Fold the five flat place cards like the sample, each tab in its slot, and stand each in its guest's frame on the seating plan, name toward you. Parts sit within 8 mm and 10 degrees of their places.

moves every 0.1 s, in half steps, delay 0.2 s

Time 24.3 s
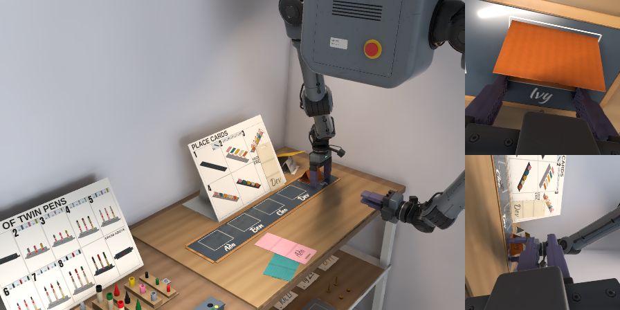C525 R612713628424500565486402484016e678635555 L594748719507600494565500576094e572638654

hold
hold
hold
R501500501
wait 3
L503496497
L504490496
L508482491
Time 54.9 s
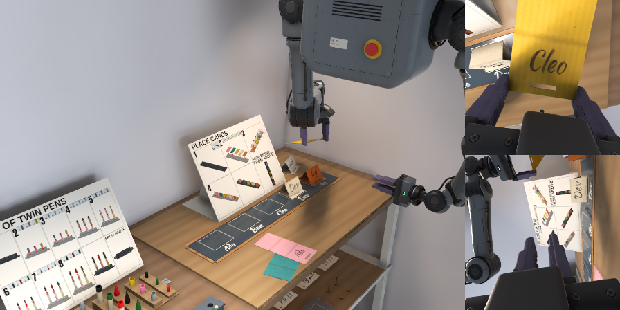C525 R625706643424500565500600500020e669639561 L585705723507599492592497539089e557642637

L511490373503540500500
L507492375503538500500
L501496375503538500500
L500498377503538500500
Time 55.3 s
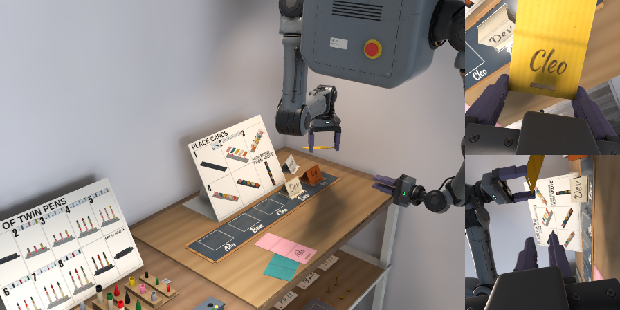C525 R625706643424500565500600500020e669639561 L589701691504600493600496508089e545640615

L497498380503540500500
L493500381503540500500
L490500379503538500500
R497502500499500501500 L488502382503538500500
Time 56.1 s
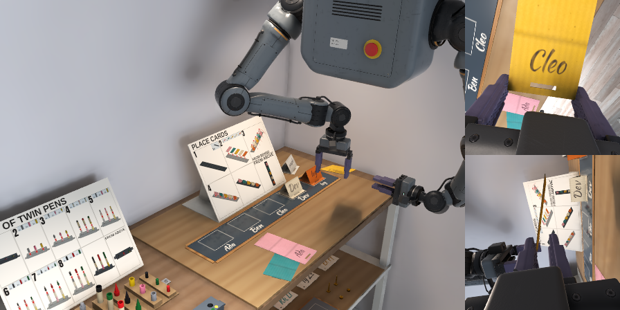C525 R624707643424500565498600498020e669639561 L587700639501600499587499451089e499625629

R456508519477500520500 L488504462500514500500
R470504519487500512500 L492504482501508501500
R483502517 L497502492
R491502508497500500480
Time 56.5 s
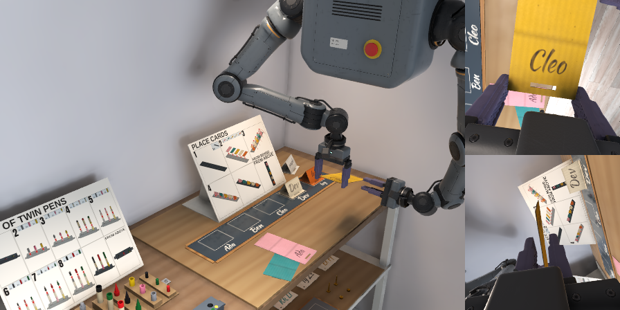C525 R616710646424500565482596479020e663640568 L584700627501600500577500436089e499624651

R495500503
hold
hold
hold
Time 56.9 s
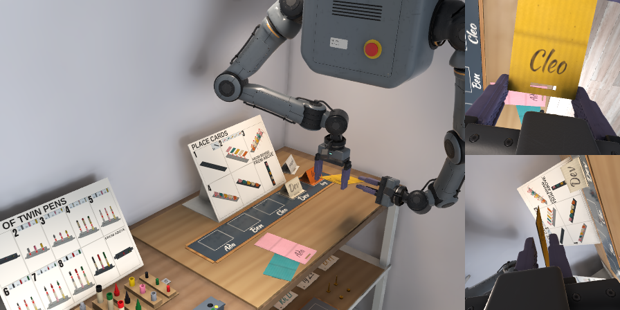C525 R613710648424500565480595477020e661640570 L583700626500600500576500435089e499624653

hold
hold
hold
hold
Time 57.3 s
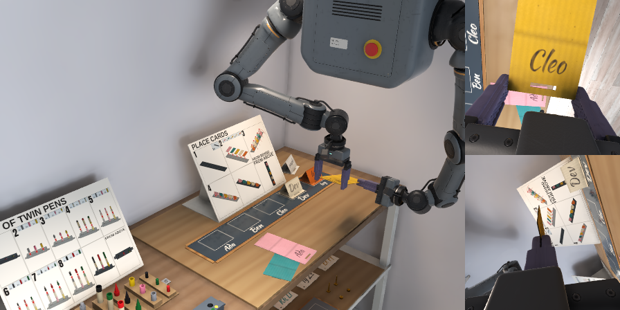C525 R613710648424500565480595476000e661640570 L583700626500600500576500435089e499624653

hold
L500500500500500500510
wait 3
R503494503505500497500
R506478508515500489500
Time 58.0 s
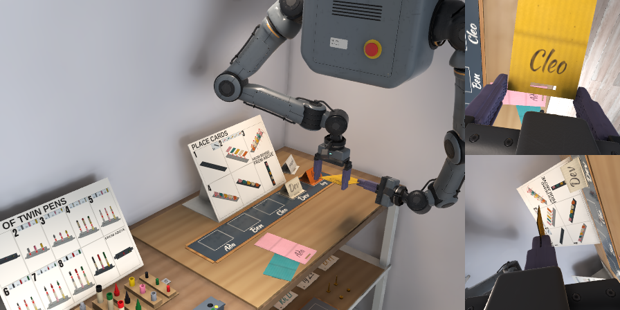C525 R613710648424501565480595476000e661640570 L583700626500600500576500435094e499624653

R511466512523500480500
R513462512526500477500
R510464509523500480500
R507474507516500485500
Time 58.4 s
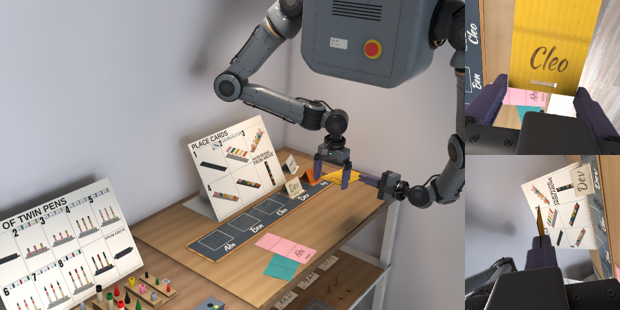C525 R614705650424500565491599489000e662640564 L583700626500600500576500435094e499624653

R503486503509500492500 L499500501500500500491
R501494501
hold
hold
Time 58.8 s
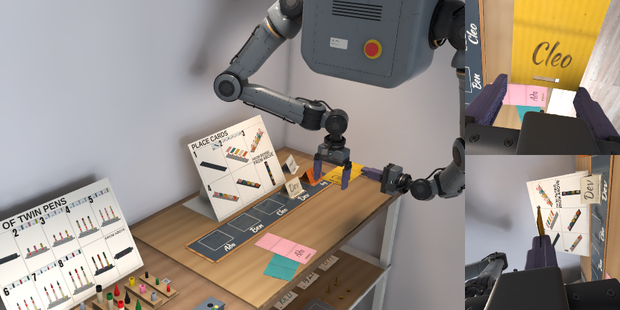C525 R616700651424500565500600499000e662641558 L583700626500600500576500435094e499624653

hold
L500500500500500500492
hold
hold
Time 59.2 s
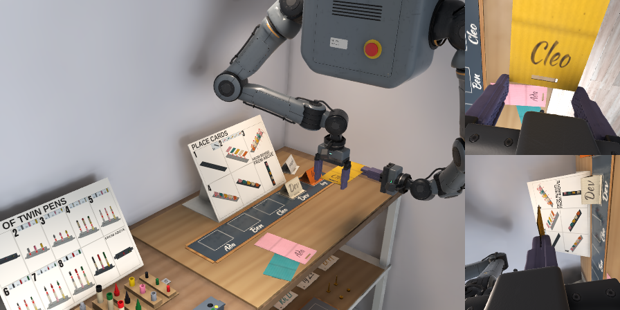C525 R616700651424500565500600500000e662641558 L583700626500600500576500435089e499624652

R500498500503500497500 L500500500500500500504
R500494500509500492500
R500490500519498485500
R500482500531498474500
R499476499546500461500
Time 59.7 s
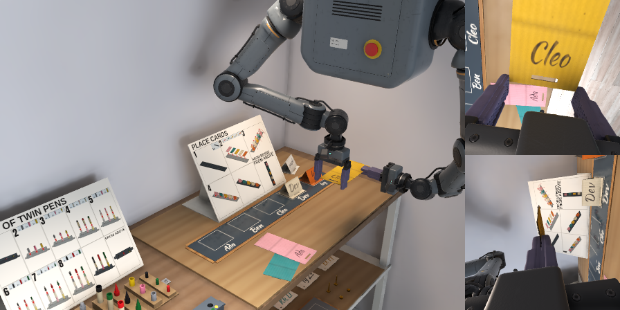C525 R616699651424500565502600503000e662641557 L583700626500600500576500435089e499624652

R495472493561500447500
R492468491572500438500
R491466489577500432500
R486470485578500433500
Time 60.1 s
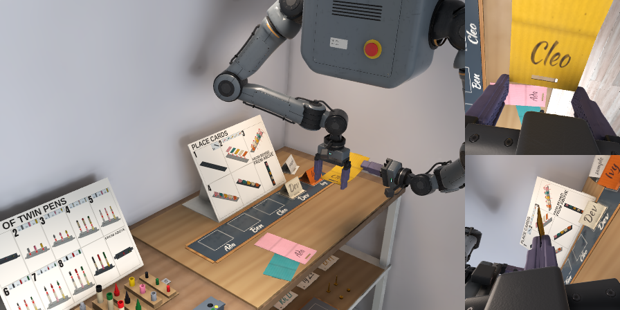C525 R615693650424500565536584542000e665640551 L583700626500600500576500435089e499624652

R485474481578500433500
R483478480577500432500
R480484477577500432500
R479488476577500432500
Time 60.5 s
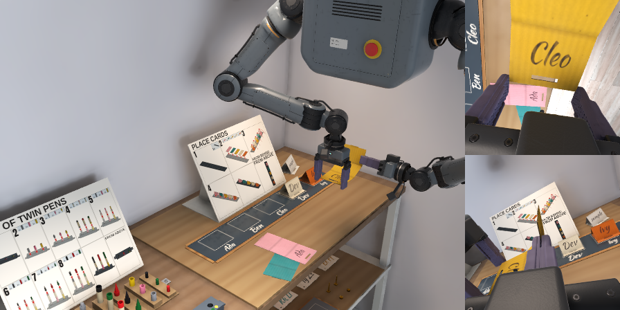C525 R612687647424500565562529573000e670637543 L583700626501600500576500435089e499624652

R479490476578500430500
R479494476578500430500
R476498476577500432500
R476502476577500432500
